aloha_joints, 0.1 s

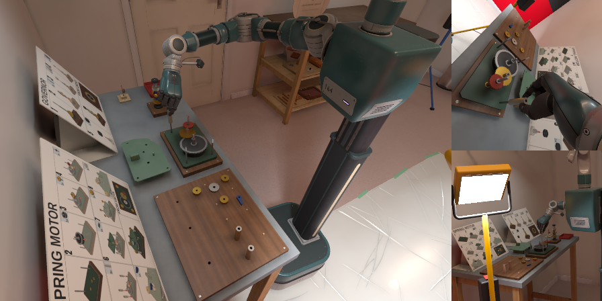R joints 53 70 -58 91 111 -60 -84, 541 -299 124, 32 0 -95, 7 100 2, 3, tips 16 34 124, 17 58 125, 7 45 63, -10 43 56, -22 42 51. Torso joints 769. Base. Camera 658 471 671, -30 -65 -70, -93 36 7
[0.923, 1.219, -1.007, 1.588, 1.939, -1.039, -1.472, 0.03, 0.016, 0.034, 0.124, 0.017, 0.058, 0.125, 0.007, 0.045, 0.063, -0.010, 0.043, 0.056, -0.022, 0.042, 0.051, 0.769, 0.000, 0.000, 0.000]

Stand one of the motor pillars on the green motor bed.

[0.871, 1.202, -1.009, 1.555, 1.951, -0.998, -1.525, 0.00, 0.019, 0.051, 0.119, 0.019, 0.043, 0.119, 0.007, 0.045, 0.063, -0.010, 0.044, 0.056, -0.022, 0.042, 0.050, 0.769, 0.000, 0.000, 0.000]
